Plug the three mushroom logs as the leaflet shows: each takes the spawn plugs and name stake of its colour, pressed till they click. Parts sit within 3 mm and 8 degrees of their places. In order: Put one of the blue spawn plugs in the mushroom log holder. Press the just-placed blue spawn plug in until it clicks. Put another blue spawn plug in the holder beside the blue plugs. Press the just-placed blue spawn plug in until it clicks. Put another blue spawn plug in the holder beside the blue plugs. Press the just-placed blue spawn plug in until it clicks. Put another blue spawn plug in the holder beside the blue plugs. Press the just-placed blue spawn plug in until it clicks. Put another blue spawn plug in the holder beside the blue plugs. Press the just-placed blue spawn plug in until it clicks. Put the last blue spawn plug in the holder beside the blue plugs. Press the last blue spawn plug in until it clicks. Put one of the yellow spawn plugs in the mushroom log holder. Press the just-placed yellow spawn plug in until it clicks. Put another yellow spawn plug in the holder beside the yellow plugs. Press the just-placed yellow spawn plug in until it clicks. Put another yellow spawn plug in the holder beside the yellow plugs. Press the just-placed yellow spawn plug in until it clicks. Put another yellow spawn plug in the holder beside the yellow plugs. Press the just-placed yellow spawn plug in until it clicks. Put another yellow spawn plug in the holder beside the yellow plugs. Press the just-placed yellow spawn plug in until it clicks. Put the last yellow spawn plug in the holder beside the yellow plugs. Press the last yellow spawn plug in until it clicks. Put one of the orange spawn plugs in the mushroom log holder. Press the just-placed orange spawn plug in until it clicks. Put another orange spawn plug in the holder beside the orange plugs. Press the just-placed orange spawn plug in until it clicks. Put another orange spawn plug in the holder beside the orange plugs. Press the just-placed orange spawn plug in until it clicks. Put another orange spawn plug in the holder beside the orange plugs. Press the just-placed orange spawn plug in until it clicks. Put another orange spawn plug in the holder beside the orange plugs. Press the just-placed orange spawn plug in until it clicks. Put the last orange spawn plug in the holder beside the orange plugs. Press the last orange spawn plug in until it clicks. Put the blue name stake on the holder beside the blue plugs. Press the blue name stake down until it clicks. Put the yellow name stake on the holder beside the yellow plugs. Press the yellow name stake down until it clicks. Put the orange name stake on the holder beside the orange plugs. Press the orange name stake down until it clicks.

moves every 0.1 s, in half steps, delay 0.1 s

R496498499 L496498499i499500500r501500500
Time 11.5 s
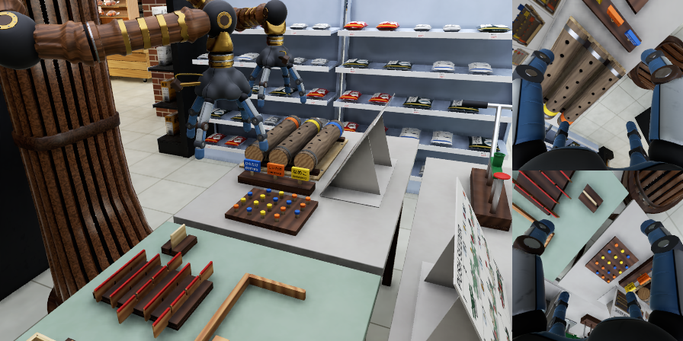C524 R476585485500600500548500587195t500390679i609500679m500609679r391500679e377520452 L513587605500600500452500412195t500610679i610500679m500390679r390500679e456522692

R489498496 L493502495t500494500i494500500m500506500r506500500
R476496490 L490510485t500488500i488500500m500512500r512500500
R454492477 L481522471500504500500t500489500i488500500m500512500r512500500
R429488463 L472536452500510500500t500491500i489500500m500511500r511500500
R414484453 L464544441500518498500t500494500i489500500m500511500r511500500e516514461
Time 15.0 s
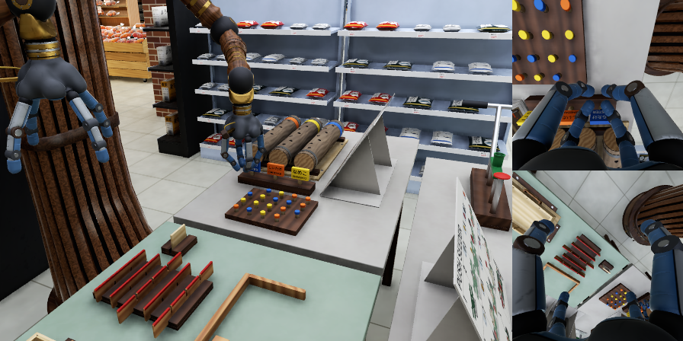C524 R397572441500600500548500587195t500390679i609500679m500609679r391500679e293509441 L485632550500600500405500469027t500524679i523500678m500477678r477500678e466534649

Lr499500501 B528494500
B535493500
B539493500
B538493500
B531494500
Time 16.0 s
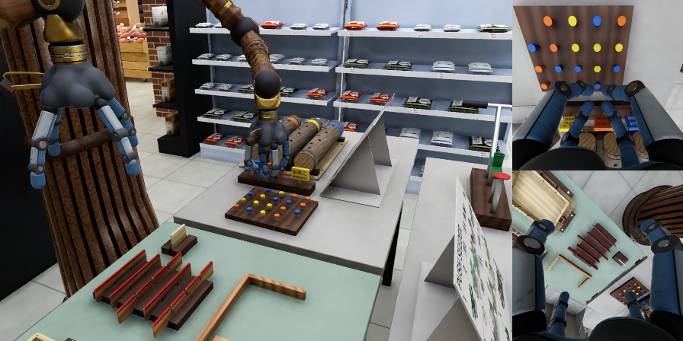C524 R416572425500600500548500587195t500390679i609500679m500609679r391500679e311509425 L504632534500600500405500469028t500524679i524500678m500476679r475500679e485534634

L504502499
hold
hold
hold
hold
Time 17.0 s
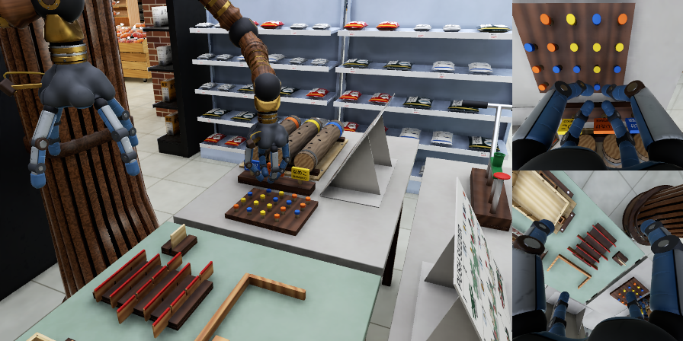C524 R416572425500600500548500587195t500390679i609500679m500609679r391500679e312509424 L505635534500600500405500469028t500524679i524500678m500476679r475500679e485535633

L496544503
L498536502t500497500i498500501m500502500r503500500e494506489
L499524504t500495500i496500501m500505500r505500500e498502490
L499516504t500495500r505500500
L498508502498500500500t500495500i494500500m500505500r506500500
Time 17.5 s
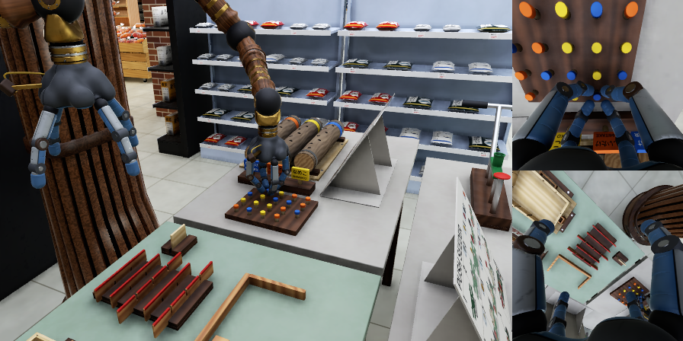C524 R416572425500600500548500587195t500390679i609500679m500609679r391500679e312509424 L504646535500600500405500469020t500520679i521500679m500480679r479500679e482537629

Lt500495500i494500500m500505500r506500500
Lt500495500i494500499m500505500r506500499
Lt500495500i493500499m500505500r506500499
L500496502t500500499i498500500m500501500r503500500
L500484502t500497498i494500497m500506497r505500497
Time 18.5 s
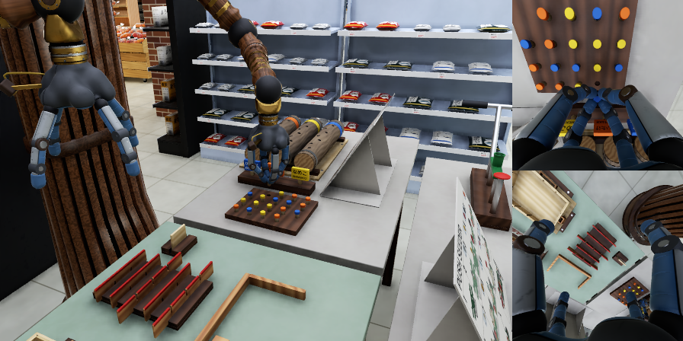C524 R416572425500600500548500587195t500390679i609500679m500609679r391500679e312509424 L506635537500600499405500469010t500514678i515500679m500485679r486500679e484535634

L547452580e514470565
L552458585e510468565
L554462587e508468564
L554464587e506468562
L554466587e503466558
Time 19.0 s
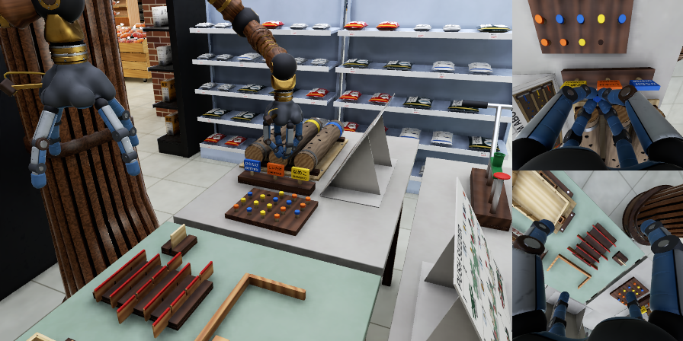C524 R416572425500600500548500587195t500390679i609500679m500609679r391500679e312509424 L519623558500600499405500469010t500514678i515500679m500485679r485500679e486527652

L556466586e502464554
L554466587e502464552
L554468587e500466551
L554474589e497468545
L557482590e496470541
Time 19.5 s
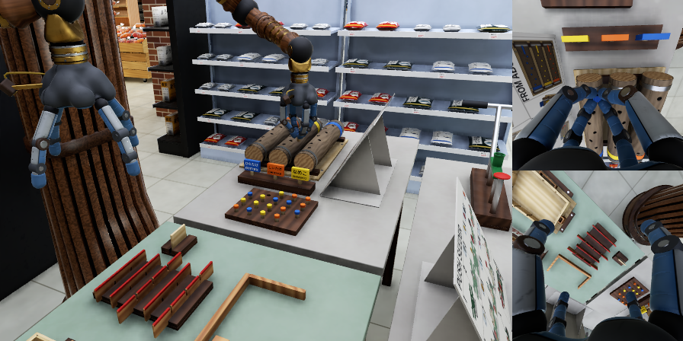C524 R416572425500600500548500587195t500390679i609500679m500609679r391500679e312509424 L534614581500600499405500470010t500514678i515500679m500485679r485500679e486518669

L557488590e496474537
L555494591e495476533
L553500591e494480527
L555506591e495482521
L555510591e497486517
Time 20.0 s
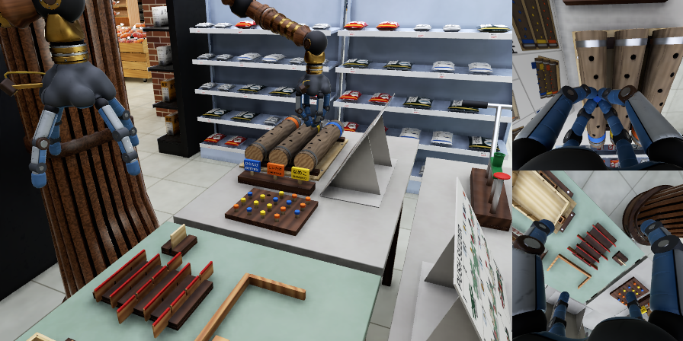C524 R416572425500600500548500588195t500390679i609500679m500609679r391500679e312509424 L551613609499600499405499469010t500514678i515500679m500485679r485500679e483510681

L553510591e498488512
L553510591r512500494e499490508
L553512591e503490504
L551516591e508492499
L551516589e511494494
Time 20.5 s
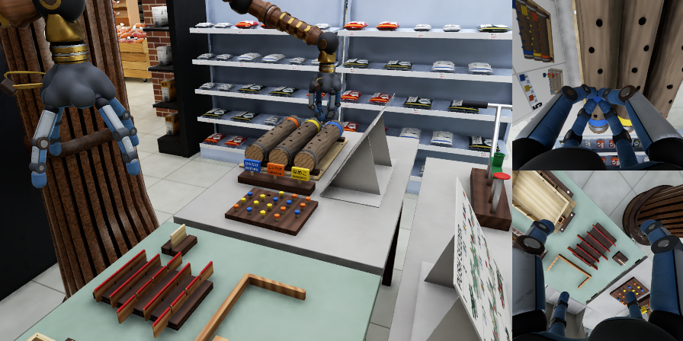C524 R417572425500600500548500587195t500390679i609500679m500609679r391500679e312509424 L564616631499600499405499469010t500514679i515500679m500485679r485500679e482507684

L547514580e513496490
L540512571e514498486
L531510554
L522508539
L512508522
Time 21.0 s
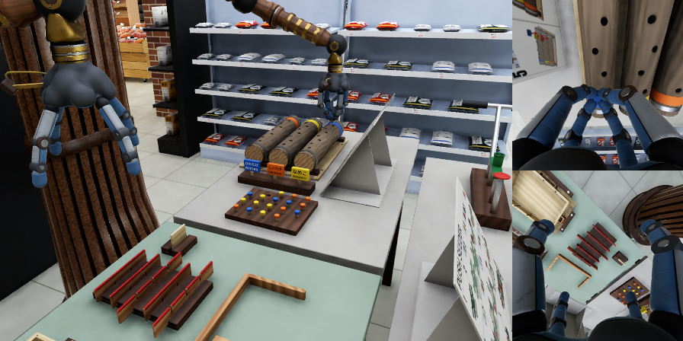C524 R417572425500600500548500588195t500390679i609500679m500609679r391500679e312509424 L575621650499600499405499469010t500514679i515500679m500485679r485500679e485506681

L504506510
L498504500502500498500
hold
hold
hold
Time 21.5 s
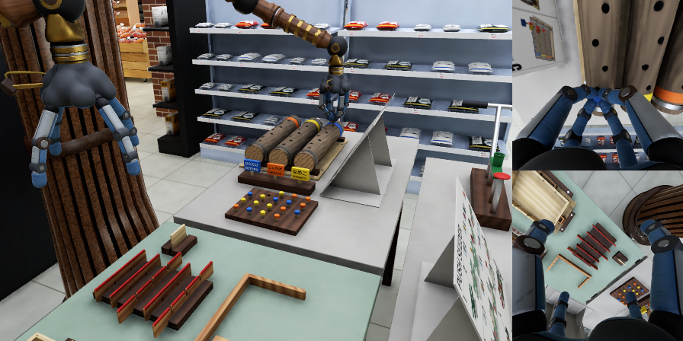C524 R417572425500600500548500587195t500390679i609500679m500609679r391500679e312509424 L576622652500600500405500469010t500514679i515500679m500485679r485500679e486507680

hold
hold
L498496498
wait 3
L497508496
L497516496
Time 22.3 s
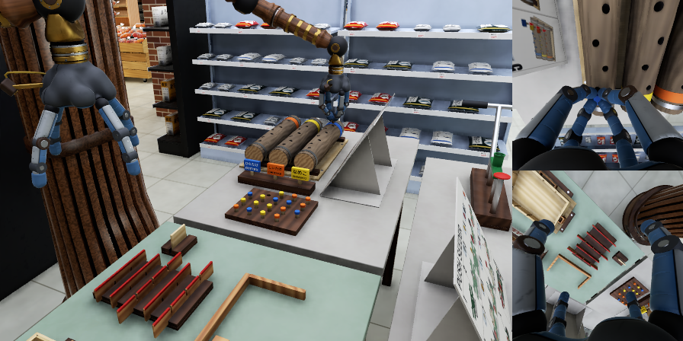C524 R417572425500600500548500587195t500390679i609500679m500609679r391500679e312509424 L577623652500600500405500469010t500514679i515500679m500485679r485500679e486507680

L497518496
L498514500
L496512501m501511494r512501493
L496512501
L498508500
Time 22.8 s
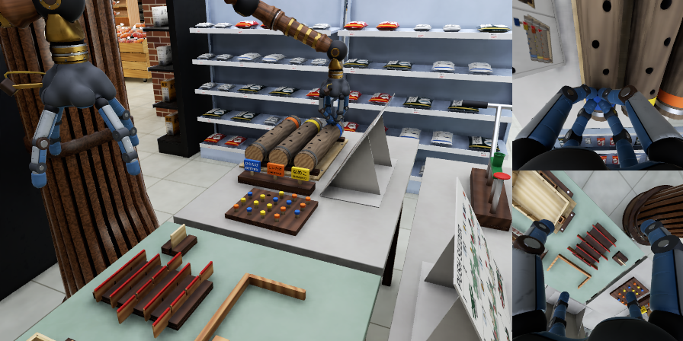C524 R416572425500600500548500588195t500390679i609500679m500609679r391500679e312509424 L576626652500600500405500469010t500514679i515500679m500485678r486501679e486509678

hold
L498502498
hold
Lt500494497i491500495m500508496r509500495
L498498498t500498499i497500499m500503499r503500499
L498496498t500501500i501500500m500499500r499500500
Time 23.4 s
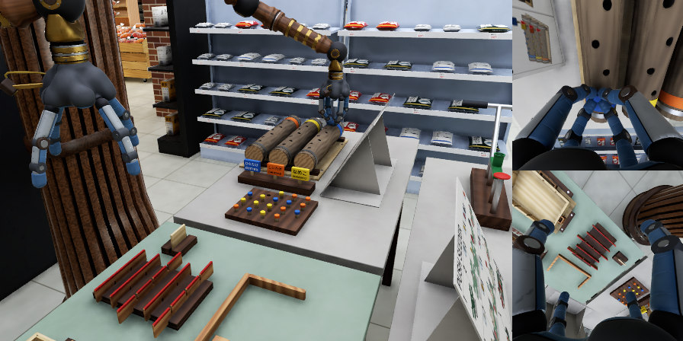C524 R416572425500600500548500587195t500390679i609500679m500609679r391500679e312509424 L576627652500600500405500469011t500515679i516500679m500484679r485501679e486510677

L498492498t500501500i501500500r499500500
L498486498t500502499i502500499m500498499r498500499
L498480500t500502499i502500499m500498499r498500499
L498478502t500497500i496500500m500501500r501500500e505486505
L498480502m500499501r500500501
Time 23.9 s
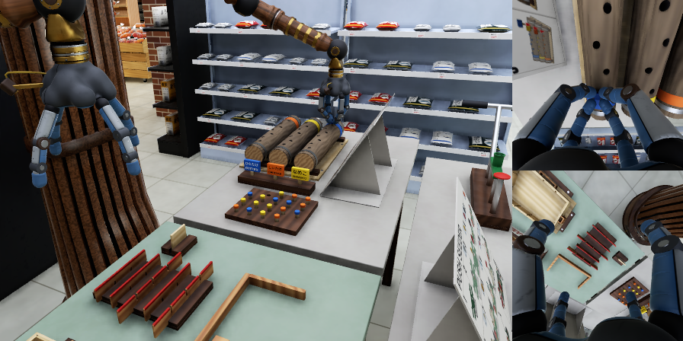C524 R417572425500600500548500587195t500390679i609500679m500609679r391500679e312509424 L577624652500600500405500469015t500517678i517500679m500482678r483500679e486508679

L498486500r499500500
Lt500495500i494500499
Lt500495500i494500500m500499500
L498500500t500495500i494500500
L498502500t500494500i494500499
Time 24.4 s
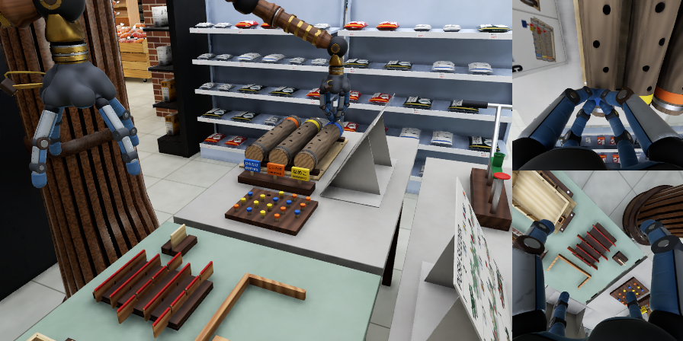C524 R417572425500600500548500587195t500390679i609500679m500609679r391500679e312509424 L577622652500600500405500469010t500511680i512499680m500481679r482500679e486507680

L498502498t500496497i493501495m500506497r505500498
L496502499t500496499i495501498m500503500r502500501
L496506501m500505500r504500500
L498512500i495502499r503500501
L498514500m500505500r505500500
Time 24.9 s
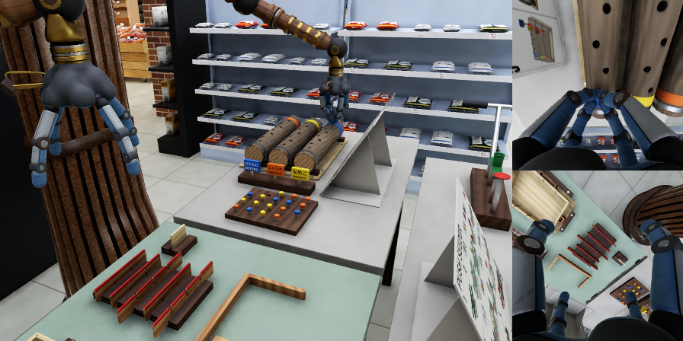C524 R416572425500600500548500587195t500390679i609500679m500609679r391500679e312509424 L577624651500600500405500469004t500509680i511498681m500485679r485500679e486508678

L496518501m500506500r506500500
L498522500m501507499r507500499
L498526502m501503499r506500499
Lt500493496i488503494m501509494r509500494
Lt500492495i487503493m501510493r510500493
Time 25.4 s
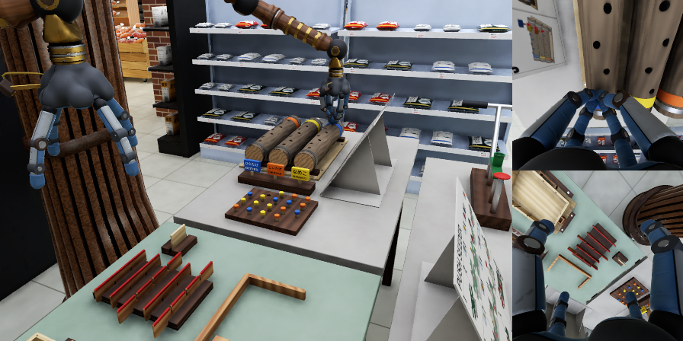C524 R416572425500600500548500587195t500390679i609500679m500609679r391500679e312509424 L576625651500600500405500469002t500508680i511497681m499486681r487500681e487509677

L498526502t500492496
Lm502510495
hold
L499524504
L499524506
L501524506
L503524504
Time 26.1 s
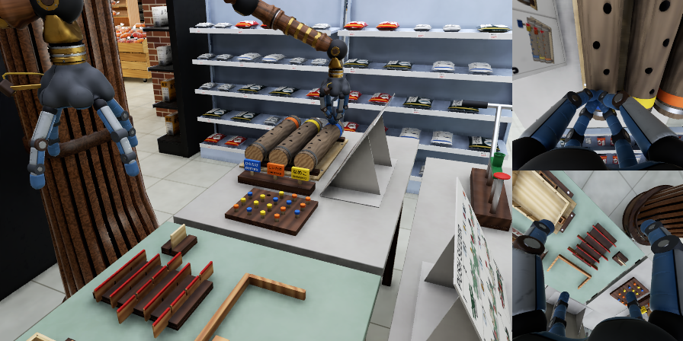C524 R416572425500600500548500587195t500390679i609500679m500609679r391500679e313509424 L576625651500600500405500469001t500507680i510497681m498487680r487499679e487509677

L498518502
L494514503
hold
L498516502
hold
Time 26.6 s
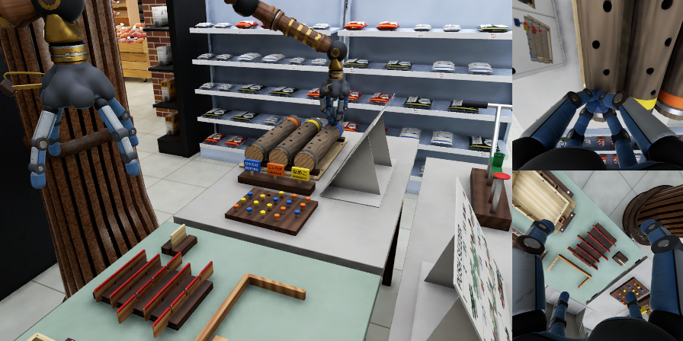C524 R416572425500600500548500587195t500390679i609500679m500609679r391500679e312509424 L576626652500600500405500469000t500507680i510497681m498487680r487499679e487510677

L498516500
hold
hold
L498502502
L498486500e501490508
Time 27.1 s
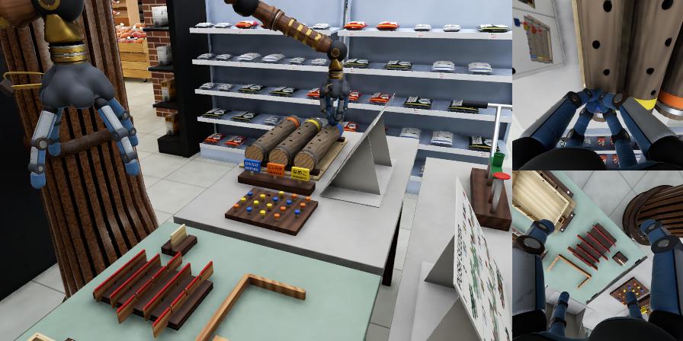C524 R416572425500600500548500588195t500390679i609500679m500609679r391500679e313509424 L576626652500600500405500469000t500507680i510497681m498487680r487499679e487510677

L493468493t500499498i494503496m502504497r505500497e499482520
L483452480t500509499i505503498m502495499r496500499e492478528
L463452457t500516499i513503498m502489499r490500499e486486528
L447462433t500517501i513502498m502489500r490500499e485494521
L439476421t500509500r492500501e488502512
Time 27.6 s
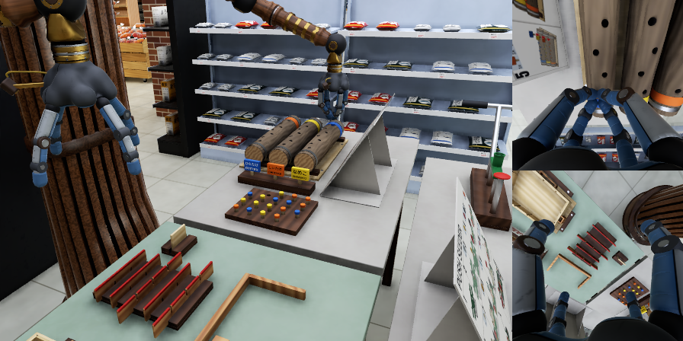C524 R417572426500600500548500588195t500390679i609500679m500609679r391500679e312509424 L573618647500600500405500469011t500515679i514500679m500484678r484500678e484506684

L438486417m500496501e492506503
L438496415e495514495
L438498417r499500500e496516490
L436500417e498518486
L434500417e499520482
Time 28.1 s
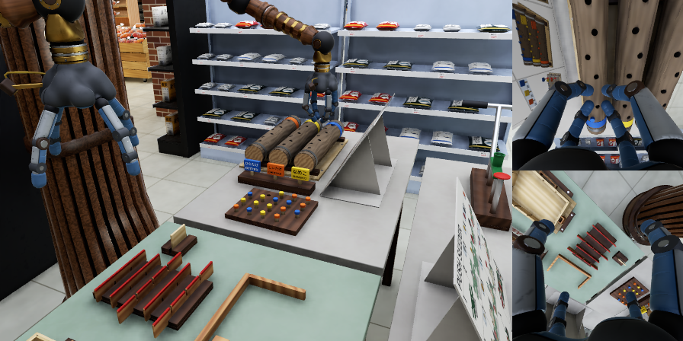C524 R417572425500600500548500587195t500390679i609500679m500609679r391500679e312509424 L557615624501600500405501469028t500524679i524500678m500476679r476500679e480508686

L434502415e502522477
L436502417e506522475
L438504415e507524470
L438506415e507526465
L438506417e506526463
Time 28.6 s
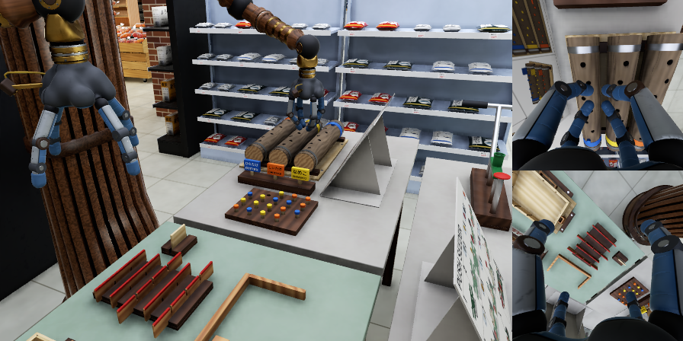C524 R416572425500600500548500587195t500390679i609500679m500609679r391500679e312509424 L540616601500600500405500469028t500524679i524500678m500476679r476500679e481513680

L436508417e508528458
L437510419e507530456
L436510417e506532450
L437512419e506532446
L439516419e505532443
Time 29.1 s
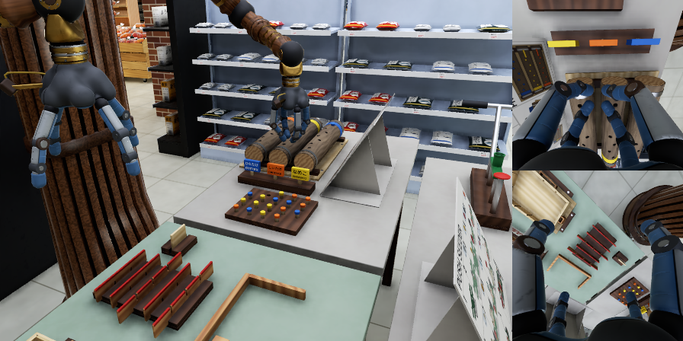C524 R416572425500600500548500587195t500390679i609500679m500609679r391500679e312509424 L524618577500600500405500469028t500524679i524500678m500476679r476500679e482521669

L439518419e503532441
L439518419e500534437
L439520421e498534436
L439524421e497532432
L439526421e493532430
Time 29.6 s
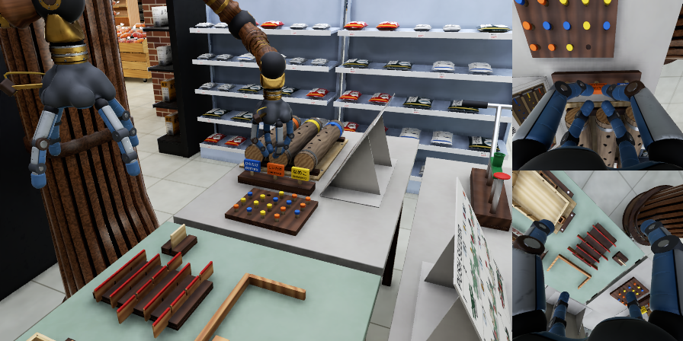C524 R416572425500600500548500588195t500390679i609500679m500609679r391500679e312509424 L506624552500600500405500469028t500524679i524500678m500476679r476500679e483532649

L439530423e491532429
L444532428e487528433
L452534437e486526437
L462536453e484520452
L475536472e486516466
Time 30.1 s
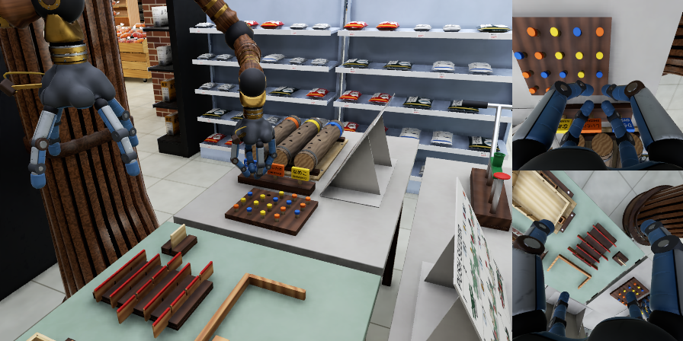C524 R416572425500600500548500587195t500390679i609500679m500609679r391500679e312509424 L493632533500600501405500469028t500524679i524500678m500476679r476500679e480538634

L488528488
L496520499
L501508504
hold
hold
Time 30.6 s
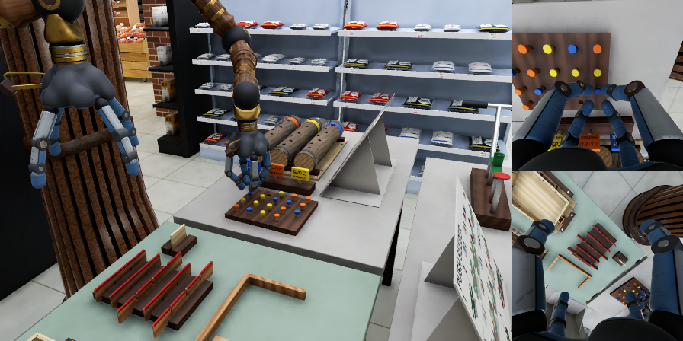C524 R416572425500600500548500588195t500390679i609500679m500609679r391500679e312509424 L489639529500600500405500469028t500524679i524500678m500476679r476500679e478541629

hold
hold
L501500504
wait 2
L501498504
hold
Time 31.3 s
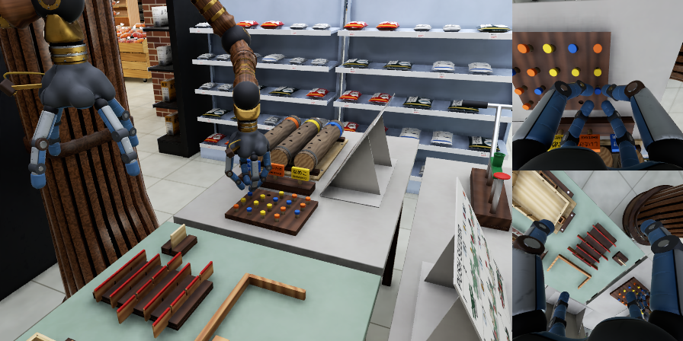C524 R416572425500600500548500587195t500390679i609500679m500609679r391500679e312509424 L489639529500600500405500469028t500524679i524500678m500476679r476500679e478541629

hold
L500510502t500499499i499500499m500502499r502500499
L500522502t500496498i495500498m500506497r506500497
L498528502t500499500i500500501m500501500r501500500
L499528504t500497499i497500499m500504498r504500498
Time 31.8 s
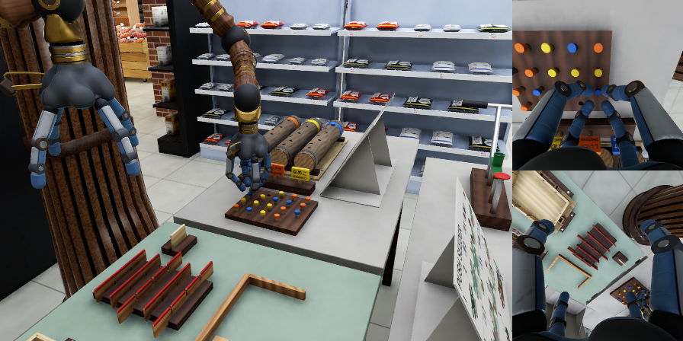C524 R416572425500600500548500587195t500390679i609500679m500609679r391500679e312509424 L490642529500600500405500469023t500522678i522500677m500479677r479500677e477542628

L498522502t500501502i501500502m500499502r499500502
L498512502t500497501i497500501m500503501r502500501
Lt500497501i497500501
Lt500495500i495500500m500505500r504500500
Lt500495500i494500500m500505500r505500500
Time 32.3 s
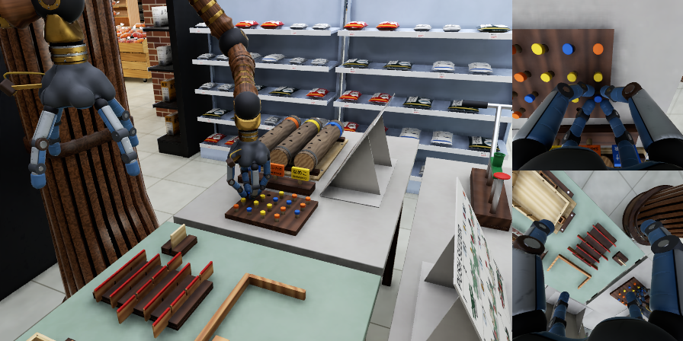C524 R416572425500600500548500587195t500390679i609500679m500609679r391500679e312509424 L490646529500600500405500469018t500519679i520500679m500481679r480500679e476543627

Lt500495500i495500500m500505500
Lt500494500i494500500m500505500r505500500
L500496502t500500499i494500499m500500499r500500499
L501484504t500497498i497500498m500504497r503500498e511492502
L501470504t500494496i493500495m500510495r508500496e513488506
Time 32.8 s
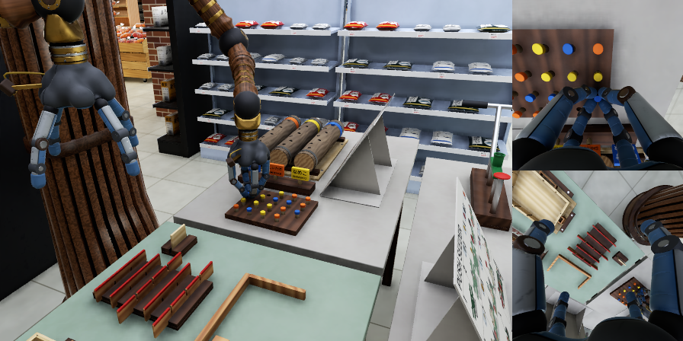C524 R416572425500600500548500587195t500390679i609500679m500609679r391500679e312509424 L490646529500600500405500469012t500516680i515500680m500484680r483500679e476542628

L501458506t500491496i491500494m500512494r511500494e512488510
L506452515t500493496i492500495m500510495r510500495e513488518
L524450537t500492496i491500495m500511494r510500495e518482538
L539452557i490500494m499512493r511500494e519476554
L548454573t500491496i489500494m499513493r512500494e518470564
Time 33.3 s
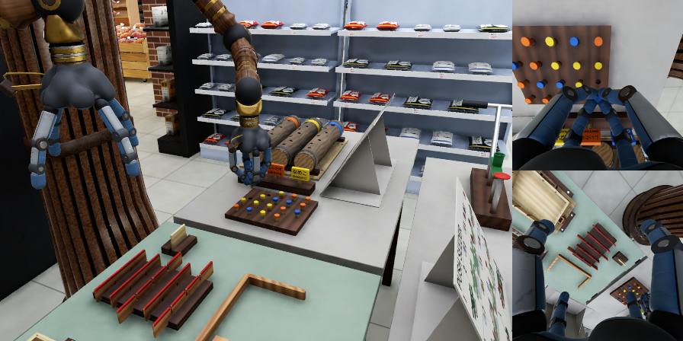C524 R416572425500600500548500587195t500390679i609500679m500609679r391500679e312509424 L492635533501600500405501469010t500515679i514500679m500485679r484500679e479539634

L555458580t500491495e515468569
L558462584e513466567
L558464584e510466565
L558466584r512501493e508464564
L558470586e506464562
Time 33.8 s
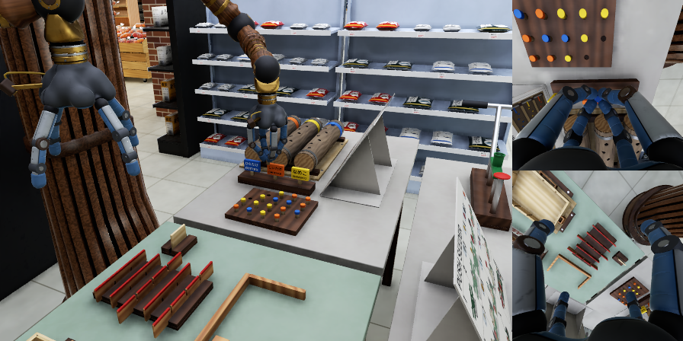C524 R416572425500600500548500587195t500390679i609500679m500609679r391500679e312509424 L508623556501600499405500469010t500514679i514500678m500485679r484500679e482529657

L560474588e503464558
L560476588e502464554
L558478588e500464551
L558482588e497466547
L560486588e497468543
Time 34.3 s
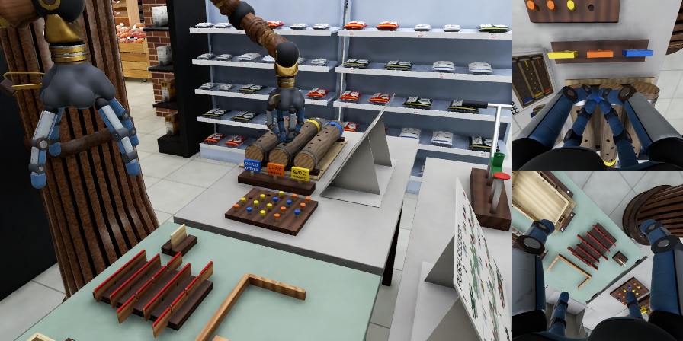C524 R416572425500600500548500587195t500390679i609500679m500609679r391500679e312509424 L524616580500600500405500470010t500514679i514500679m500485679r484500679e481519673

L560488588e498470539
L560488588e497472535
L560490588e497472531
L558492588e498474527
L560494588e500476524
